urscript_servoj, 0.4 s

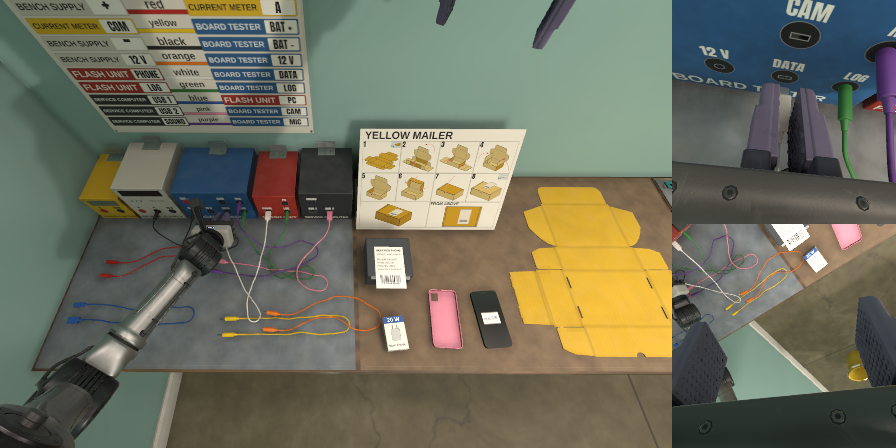R joints 126 -8 -125 38 -39 98 -142, 613 25 643, 0 0 -100, 0 -100 0, 94. L joints -10 31 0 91 -14 -33 -126, 468 505 64, 78 37 -51, 43 -90 0, 11. Torso joints 491. Base. Camera 219 28 823, 43 21 -88, 43 -90 0
servoj([2.1914, -0.1425, -2.1768, 0.6553, -0.6776, 1.7037, -2.4807]) # right
rq_move(0) # right
servoj([-0.1705, 0.5414, 0.0008, 1.5913, -0.2391, -0.5723, -2.2031]) # left
rq_move(226) # left
set_torso([0.491])
set_base([0.000, 0.000, 0.0000])

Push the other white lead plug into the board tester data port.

servoj([2.1898, -0.1452, -2.1772, 0.6477, -0.6781, 1.7065, -2.4834]) # right
servoj([-0.1316, 0.5522, -0.0132, 1.5452, -0.2349, -0.5449, -2.2037]) # left
rq_move(255) # left
set_base([0.000, 0.000, -0.0001])
